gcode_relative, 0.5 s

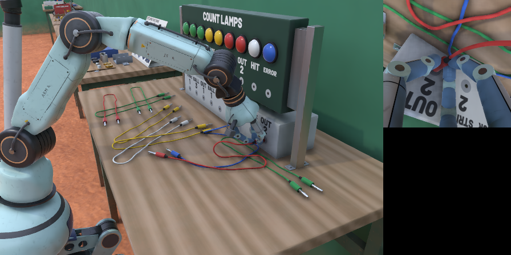R 594 -261 47, 46 1 -89, -11 99 -5, 7, tips 0 -18 148, 10 4 149, -2 5 147. Base. Camera 113 -923 473, 35 83 -43, 91 -41 -3

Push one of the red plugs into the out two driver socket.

G91 G1 X-4.7 Y-0.1 Z0.1 A0.0 B0.0 C0.0 S17.4
M100 (thumb) 0.0 -15.2 2.9
M100 (index) 22.1 11.4 6.3
M100 (middle) -14.5 11.9 4.1
